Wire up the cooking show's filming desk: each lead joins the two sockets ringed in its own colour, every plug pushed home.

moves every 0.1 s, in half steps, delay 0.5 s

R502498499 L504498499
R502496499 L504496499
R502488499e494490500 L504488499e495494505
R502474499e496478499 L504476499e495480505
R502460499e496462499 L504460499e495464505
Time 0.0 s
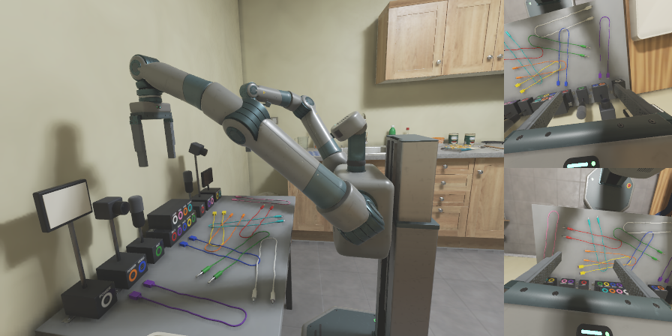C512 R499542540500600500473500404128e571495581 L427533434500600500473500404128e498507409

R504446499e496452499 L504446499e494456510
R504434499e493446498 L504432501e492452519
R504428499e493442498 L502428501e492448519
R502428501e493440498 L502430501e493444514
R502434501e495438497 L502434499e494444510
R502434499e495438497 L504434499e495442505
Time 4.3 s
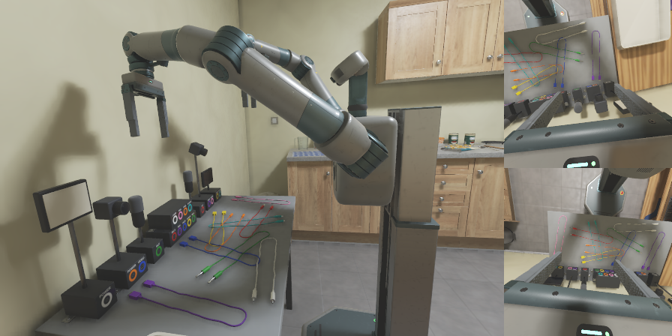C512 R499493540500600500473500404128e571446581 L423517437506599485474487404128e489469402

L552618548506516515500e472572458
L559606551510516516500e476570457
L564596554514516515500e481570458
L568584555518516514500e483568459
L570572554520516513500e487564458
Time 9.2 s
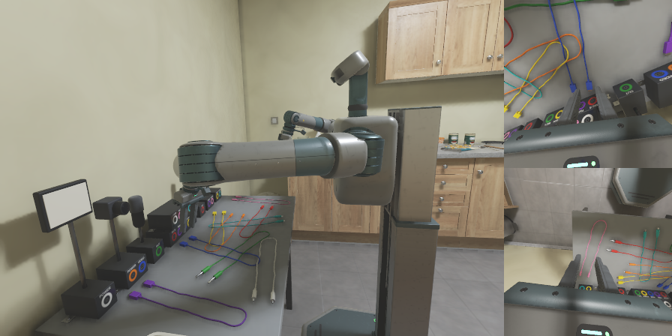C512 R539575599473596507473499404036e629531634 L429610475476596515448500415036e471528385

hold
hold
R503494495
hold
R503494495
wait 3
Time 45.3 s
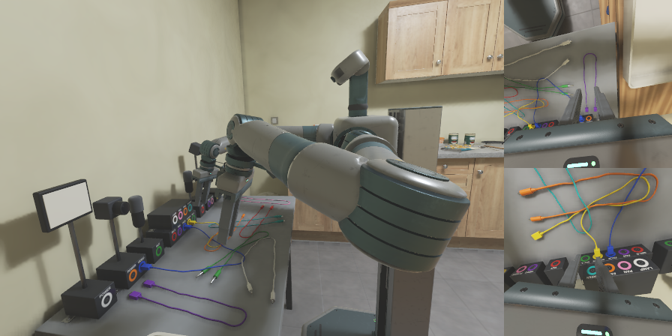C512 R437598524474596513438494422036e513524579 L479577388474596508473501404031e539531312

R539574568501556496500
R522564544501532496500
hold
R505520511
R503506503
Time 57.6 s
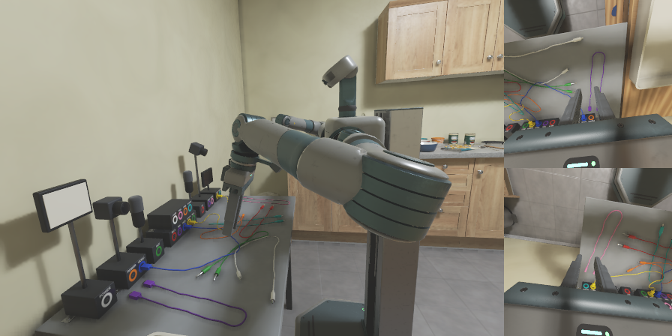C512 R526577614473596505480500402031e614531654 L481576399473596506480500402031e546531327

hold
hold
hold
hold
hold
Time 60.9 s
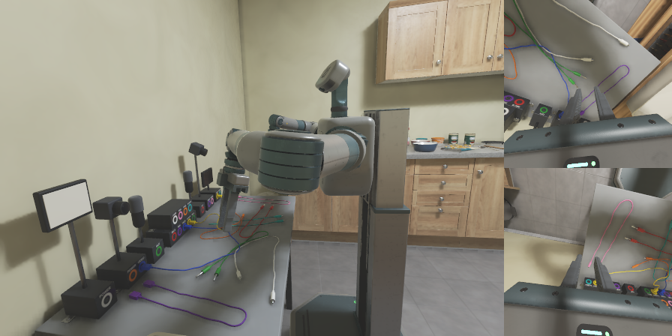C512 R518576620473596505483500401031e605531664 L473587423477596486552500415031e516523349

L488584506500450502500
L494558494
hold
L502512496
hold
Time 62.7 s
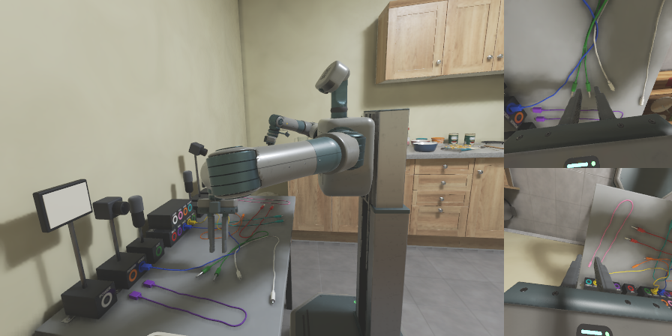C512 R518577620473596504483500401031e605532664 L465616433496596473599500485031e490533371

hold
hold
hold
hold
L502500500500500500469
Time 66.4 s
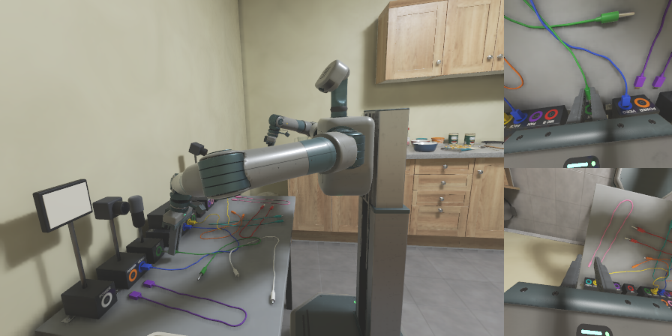C512 R518576620473596504483500401031e605531664 L421621452474596505479500402012e484534380

L488498504502502504500
L482498505502502506500
L478498505502500504500
L474498505
L470498505
L460498509
L450498510
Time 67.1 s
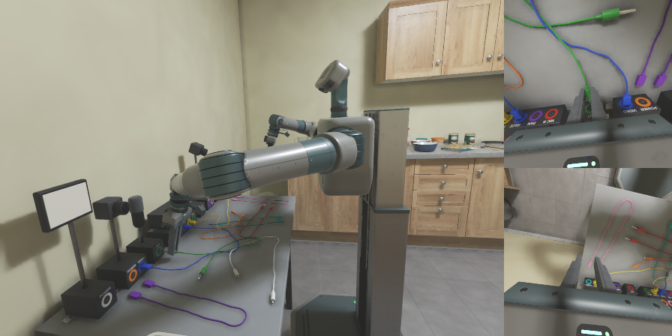C512 R518576620473596504483500401031e605531664 L419621453473596506479500402012e484534380

L444498512
L440498512
L446498510
L462498507
L476498503
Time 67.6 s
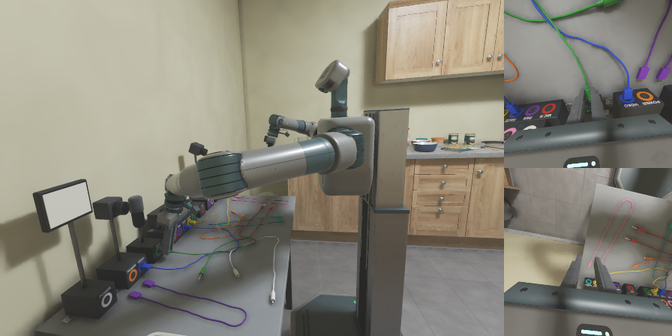C512 R519576620473596504483500401031e605531664 L413621454473596506479500402012e481535384

L492498500
L500498498
L504498498
L504496498
hold
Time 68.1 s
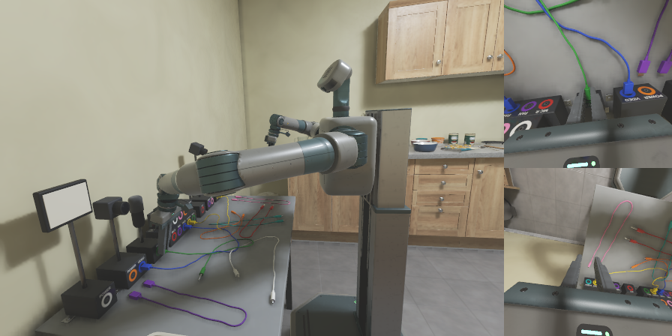C512 R519576620472596504483500401031e604531664 L411621455477597505479500402012e479536389

hold
hold
hold
L502496500502502504517
hold
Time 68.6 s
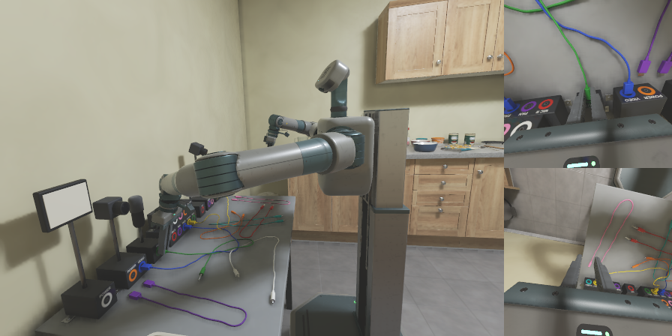C512 R518577620473596504483500401031e605531664 L411622455474596506479500402012e480535386

hold
L502498498500500502500
L506482498
L516452497
L528418493500484500500e508454486
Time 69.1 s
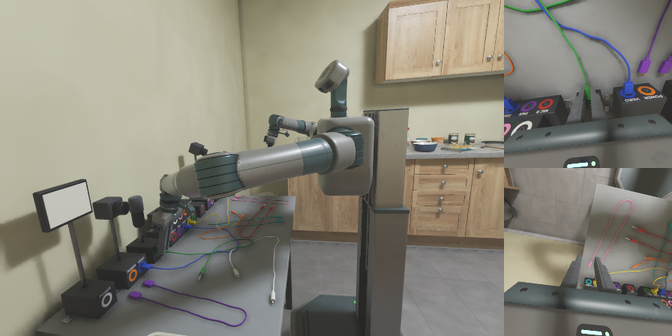C512 R518577620473596504483500401031e605531664 L411621455472596507479500402029e481535385

L542396487500458500500e508440488
L557392482500430498500e506438494
L569404476500410498500e504444500
L579422471500400498500e502456504
L585444467500394498500e502464504
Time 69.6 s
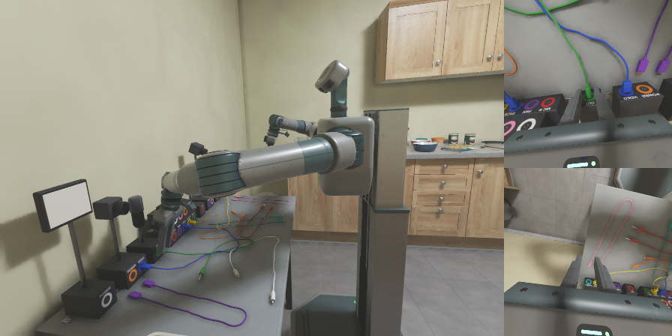C512 R518577620473596504483500401031e605531664 L412616454471596506480500402029e482533383

L593462463500392498500
L597478461500392498500
L599492459500392498500
L600506455500392498500
L594524453500394498500
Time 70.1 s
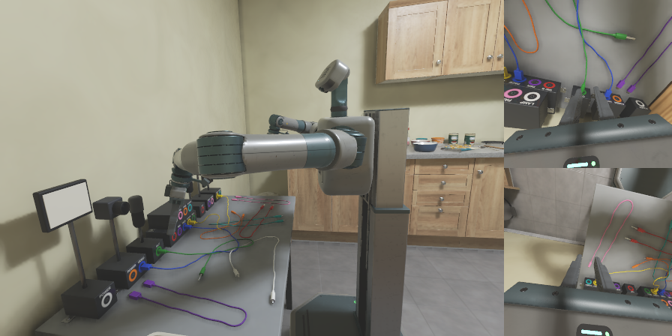C512 R518577620473596504483500401031e605531664 L425599450473596491534501406029e483522382

L586546451500398498500e506524486
L568564452500414498500e509528482
L545572460500440498500e506532486
L525562471500464500500e504530490
L513540482e502524494
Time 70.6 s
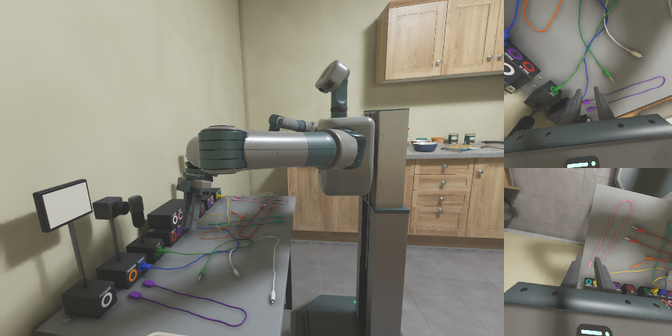C512 R518577620473596504483500401031e605531664 L443597443486596476588501452029e484521380

hold
hold
hold
hold
hold
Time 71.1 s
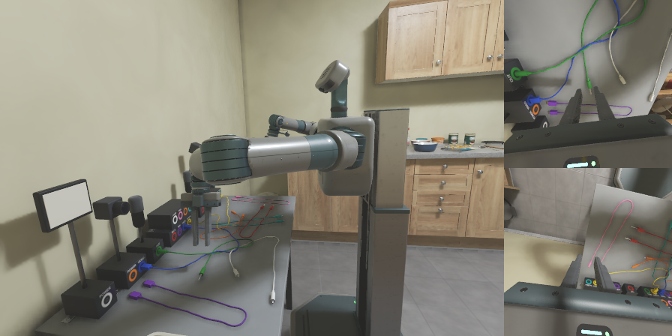C512 R518577620473596504483500401031e605531664 L452609436497596473600500491029e486527377

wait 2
L500528490500498500500
L499556482500496498500
L499578476
L497578476
L501568478
L501554482
L500540486
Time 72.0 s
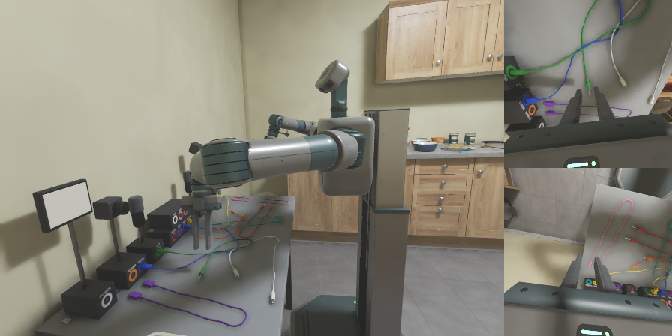C512 R518577620473596504483500401031e605531664 L452611435497596472600500492029e486529377

L500528490
hold
hold
hold
hold
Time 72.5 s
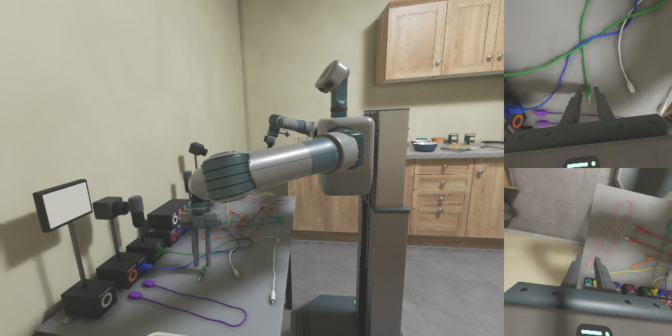C512 R518576620473596504483500401031e605531664 L452625431499596472600499493029e487536376

L502500498500500500471
hold
hold
hold
hold
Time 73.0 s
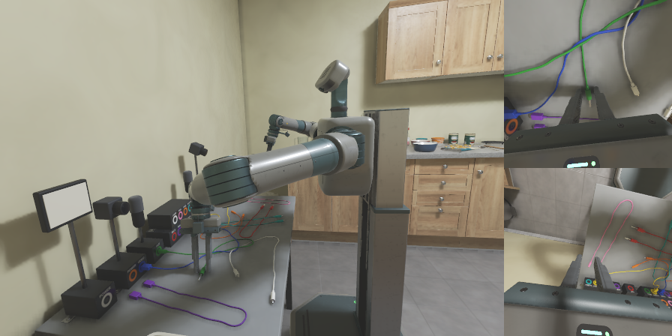C512 R518577620473596504483500401031e605531664 L452628430499596472600499493029e487537375

hold
L502492500
L502464500500502500500
Re494498500 L502428500500506502500e504460494
L500386498500518502500e510438486
L502356502500532500500
L501342518500546500500
L501348540500556498500
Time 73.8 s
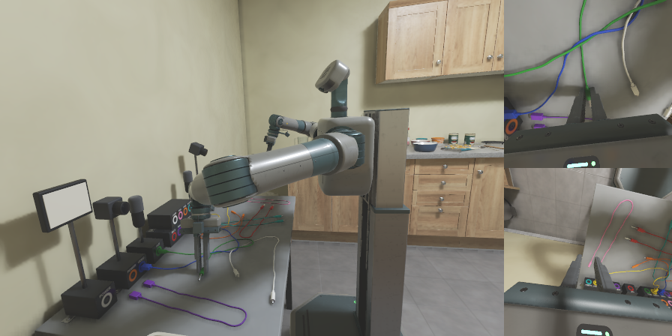C512 R518577620473596504483500401031e605531664 L452627430499596472600499493012e487536375

L497380580500562498500
L494418616498566498500e455450575
L493458644498570500500e441466600
L493486658500572500500e438480610
L494502664502572500500e440492616
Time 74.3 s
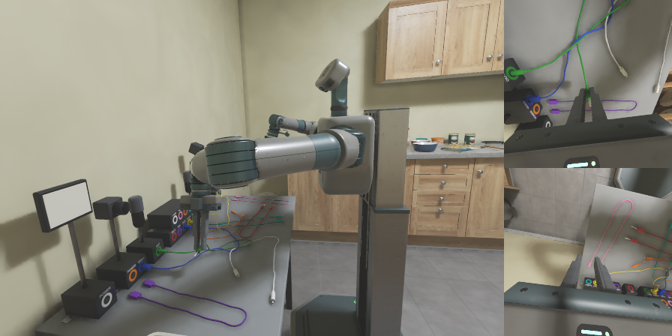C512 R518576620473596504483500401031e605530664 L452605432493596473597500476012e489526373

L494510664502574500500
L494512664502574500500
L492514664502574500500
L494514666502572500500
L492514666502572500500
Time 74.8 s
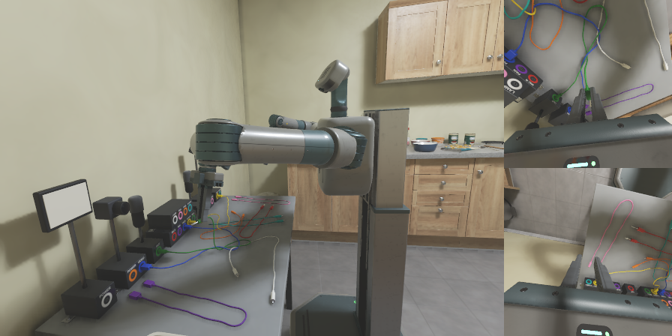C512 R518577620473596504483500401031e605531664 L450592459482596479573499432012e479517390

L492514666502570502500e472514621
L492520664502568502500e478516619
L487540656502566502500e482530613
L477566639502562500500e486548602
L466598603502552500500
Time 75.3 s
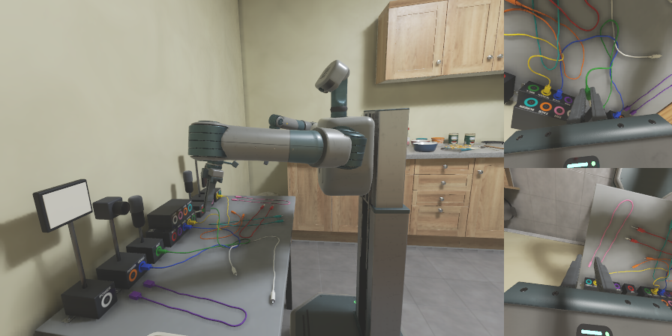C512 R518577620473596504483500401031e605531664 L448595491475596490532499405012e470518413

L458622565502540500500
L455616532504526502500
L455594514
L468558505
hold
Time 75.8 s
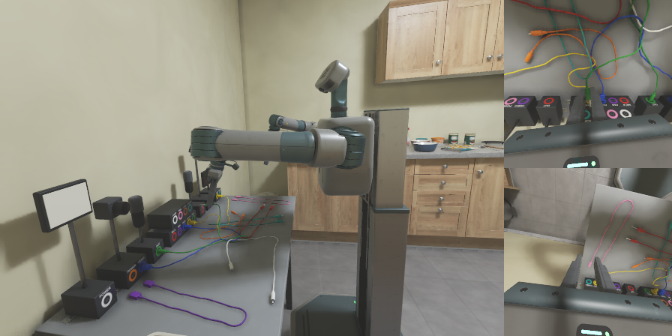C512 R518577620473596504483500401031e605531664 L445604520473596502490499401012e467524435

hold
hold
hold
hold
hold
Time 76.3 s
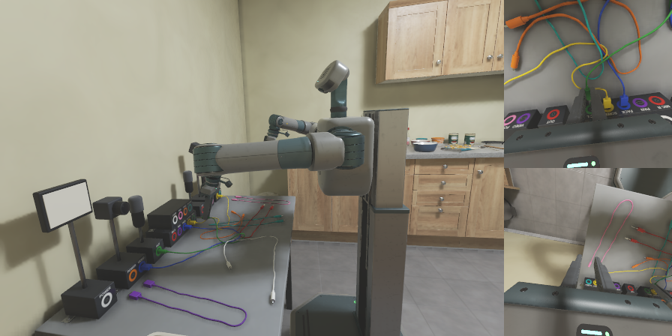C512 R518577620473596504483500401031e605531664 L437621525473596506478500402012e466536439

hold
L500498496
hold
hold
hold
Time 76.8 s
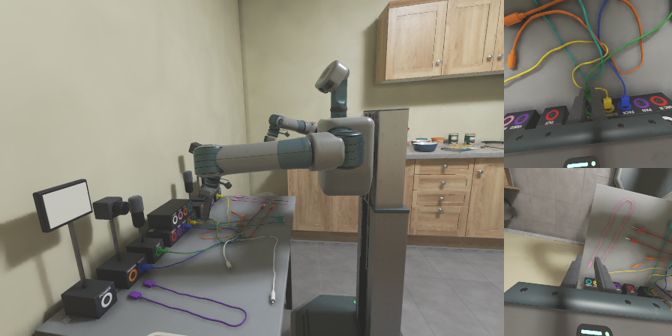C512 R518577620473596504483500401031e605531664 L437622525473596506478500402012e466536439

hold
hold
L494496502498500498500
L488496504498498496500
L484496505
L482496503
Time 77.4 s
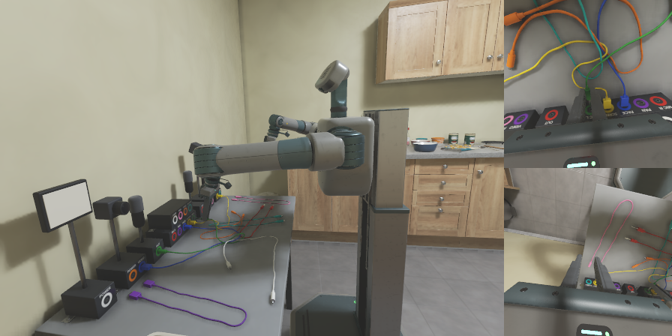C512 R518577620473596504483500401031e605531664 L437622525473596506478500402012e466536439

L484498503
L484496501
hold
L494498500
hold
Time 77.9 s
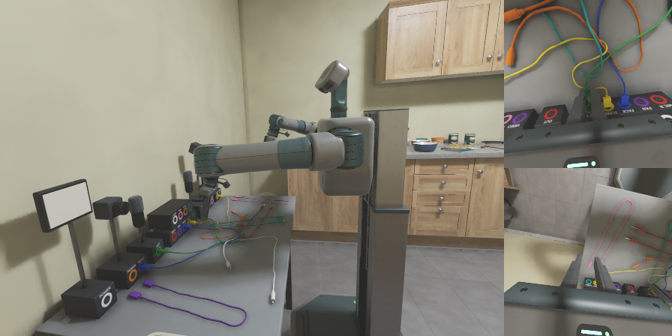C512 R518577620473596504483500401031e605531664 L435622525475597505479500402012e466536441

hold
hold
L494498500
L486498502
L470498505
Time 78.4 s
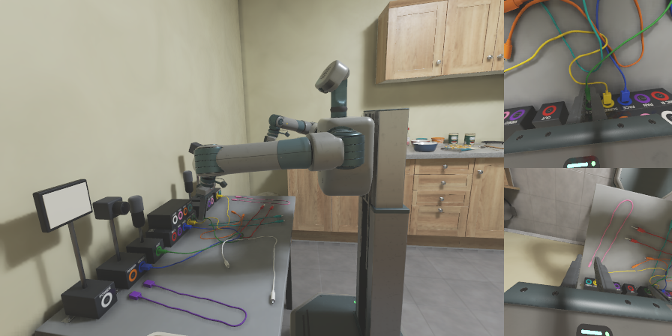C512 R518577620473596504483500401031e605531664 L432621526475597505479500402012e466536441

L456498508
L442498510
L438498512
L442498510
L460496507
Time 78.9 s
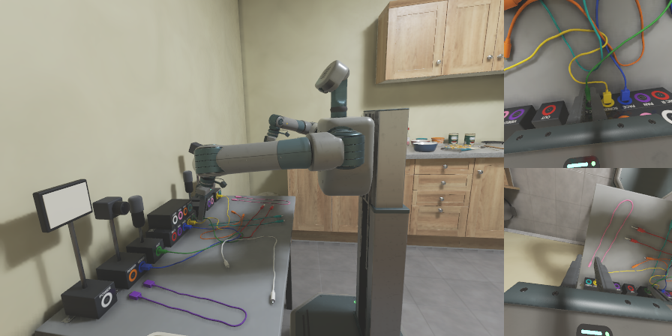C512 R518576620473596504483500401031e605531664 L431621526475597505479499402012e466537442

L476496503
L490496500
L498496498
L504496496
hold
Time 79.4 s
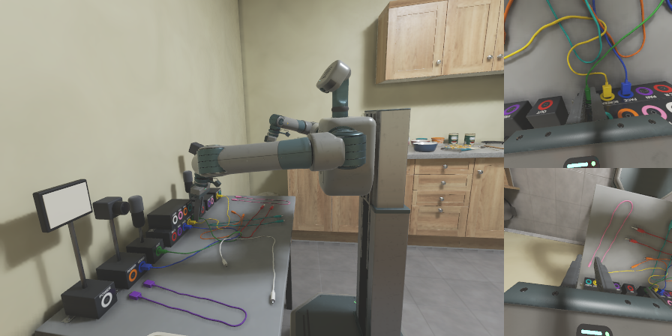C512 R519576620472596504483500401031e604531664 L426622527479598503479499402013e467538447

hold
L502494498
hold
hold
L502494498502500504524
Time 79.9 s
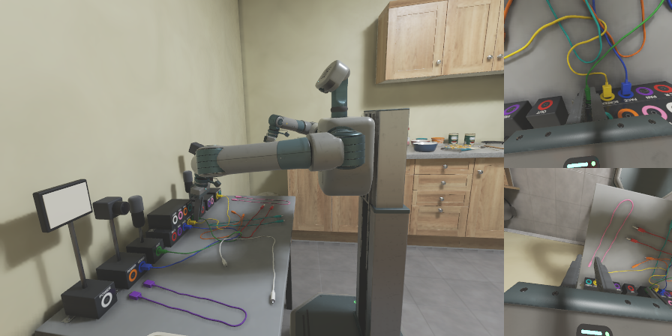C512 R518577620473596504483500401031e604531664 L426622527477597504479499402012e466537444

hold
hold
hold
L502494498
L510468496
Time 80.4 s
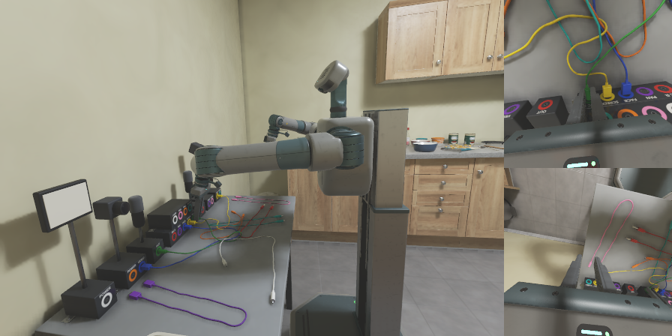C512 R518577620473596504483500401031e605531664 L426622527476597505479500402012e466537444

L520430491
L529390477500502500500
L532366455
L523378415500502500500
L510404376500504500500
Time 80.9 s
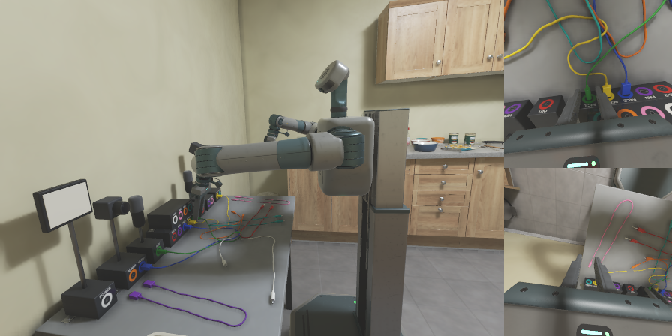C512 R518577620473596504483500401031e605531664 L427621527475597505479500402036e466537443

L495442346
L486470329500504500500e527482349
L480488323500504500500e535494349
L480496321498504500500e545498347
L478498321498504500500e551506356
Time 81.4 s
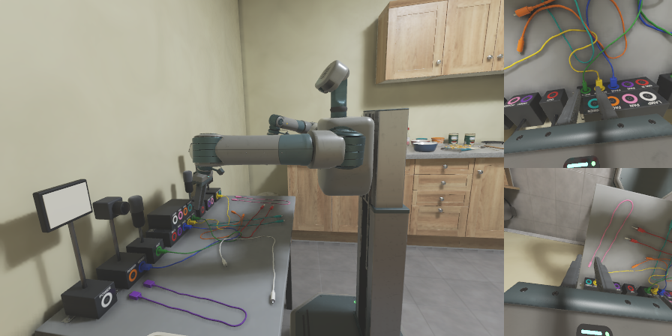C512 R518577620473596504483500401031e605531664 L431603522474596506478500402036e467526435

L478498321500504500500e559508360
L476498321500504500500e565512366
L478498321500506500500e570512372
L478498321e572512384
L478498321500504500500e578512389
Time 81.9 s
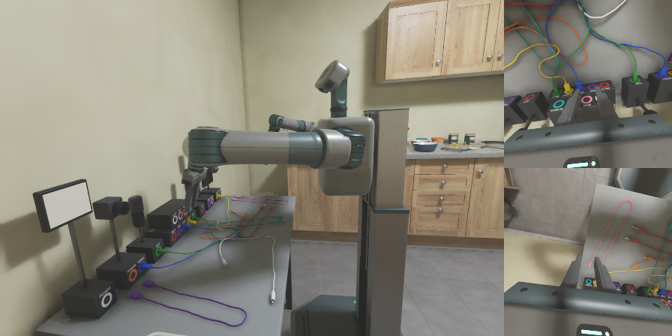C512 R518577620473596504483500401031e605531664 L428596487474596507475500403036e474521400

L476498321500504500500e577512401
L476498321500504500500e577510411
L476500321498504500500
L476506325498504502500
L470530339
